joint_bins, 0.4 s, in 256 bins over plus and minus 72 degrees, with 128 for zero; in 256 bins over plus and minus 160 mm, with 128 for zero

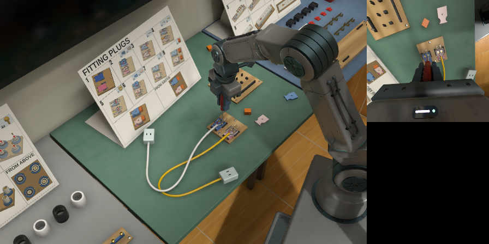R joints -12 24 -36 113 18 49 87, 488 -137 871, 0 -1 -100, -86 52 0, 20. Torso joints 412. Base. Camera 147 788 1932, 30 -57 -76, -90 -44 -2

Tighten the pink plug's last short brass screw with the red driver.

130 126 131 128 125 129 117 34 128 128 128 128
